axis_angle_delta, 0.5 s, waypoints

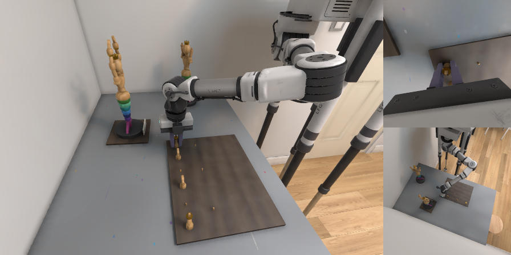R 674 176 27, 1 0 -100, -99 -13 -1, 18. Base. Camera 679 697 495, -9 -79 -60, -100 9 3

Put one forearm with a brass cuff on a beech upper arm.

position: 0.3 -3.2 6.3; rotation: 0.00 -0.01 -1.00 18.7; gripper: 1.0
base: 0.0 0.0 0.0
